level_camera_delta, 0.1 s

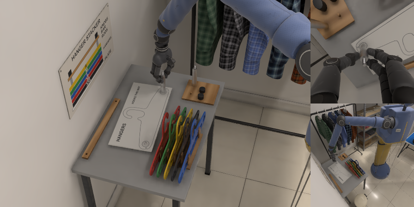R -14 1611 1811, 0 100 0, -77 0 -64, 11, tips 0 -17 176, 15 21 178, -15 11 177. Base. Camera 2504, -2 71 71, 100 3 0

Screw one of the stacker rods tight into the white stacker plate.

R504500497500552499489t500514494i500487495m500493497 B500500500
